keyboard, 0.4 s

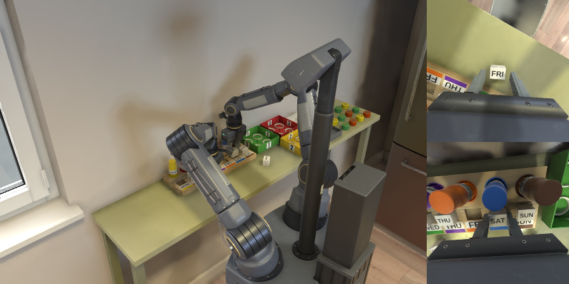R 69 995 1524, 0 100 0, 77 0 64, 35. L -13 1000 1316, 14 99 -8, -48 0 -88, 51. Camera 1053, -1 53 85, 100 2 0

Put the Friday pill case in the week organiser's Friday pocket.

R> d1 f13 e1 l1 x3 L> f21 x19
